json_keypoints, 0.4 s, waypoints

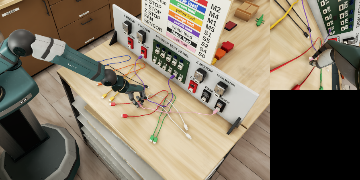R 534 516 27, 43 -9 -90, 20 98 0, 0, tips 15 35 125, 16 58 126, 6 43 73. Base. Camera 1023 33 1009, -45 42 -78, 69 73 -1
{"arm": {"points": [482.1, 526.0, 134.8, 531.6, 505.5, 26.9, 535.8, 525.6, 27.0], "thumb": [15.0, 35.3, 124.7], "index": [15.6, 58.3, 126.1], "middle": [6.1, 43.2, 72.9]}, "base": [0.0, 0.0, 0.000]}

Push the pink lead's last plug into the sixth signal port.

{"arm": {"points": [475.5, 527.5, 114.6, 541.1, 511.5, 14.9, 542.9, 531.4, 14.9], "thumb": [15.8, 40.2, 123.1], "index": [16.3, 54.4, 124.4], "middle": [6.0, 43.3, 71.5]}}
